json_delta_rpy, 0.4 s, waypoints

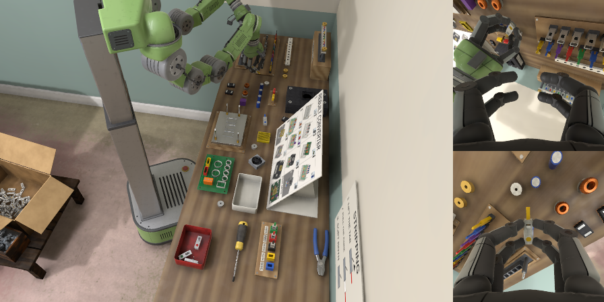R 568 134 918, 12 2 -99, -96 -25 -12, 10, tips 19 -13 146, 18 13 146, -18 13 146, -18 -13 146. L 613 246 1036, 38 -70 -60, 63 67 -39, 33, tips 18 25 131, 18 -24 130, -18 -24 131, -18 23 130. Base. Camera -36 -1153 1990, 21 59 -78, 94 -33 0

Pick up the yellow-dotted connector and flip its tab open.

{"right": {"position": {"x": 6.8, "y": -5.8, "z": 46.0}, "rotation": {"roll": 4.3, "pitch": -29.0, "yaw": -1.0}, "grip": 0.00, "thumb": {"thumb_x": -0.1, "thumb_y": 24.1, "thumb_z": -13.2}, "index": {"index_x": 0.0, "index_y": -35.6, "index_z": -21.2}, "middle": {"middle_x": 0.0, "middle_y": -34.2, "middle_z": -20.7}, "ring": {"ring_x": 0.0, "ring_y": 33.8, "ring_z": -20.0}}, "left": {"position": {"x": -0.5, "y": -0.3, "z": 0.2}, "thumb": {"thumb_x": 0.0, "thumb_y": 0.2, "thumb_z": 0.8}, "index": {"index_x": 0.0, "index_y": -0.6, "index_z": 0.5}, "middle": {"middle_x": 0.0, "middle_y": -0.1, "middle_z": 0.1}, "ring": {"ring_x": 0.0, "ring_y": -0.7, "ring_z": 0.0}}, "base": {"forward": 0.0, "left": -0.1, "turn_left": 0.0}}
